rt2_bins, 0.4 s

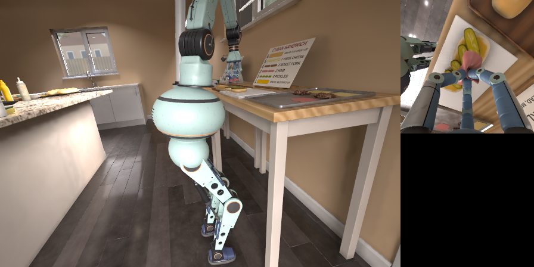R 263 302 979, 0 -1 -100, 100 0 0, 5, tips 0 -10 145, 9 5 144, -9 5 144. Base. Camera -184 -825 1028, 16 93 -32, 98 -20 -9

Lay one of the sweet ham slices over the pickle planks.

0 123 145 106 128 128 128 255 128 128 128 128 128 128 128 128 128 128 128 128
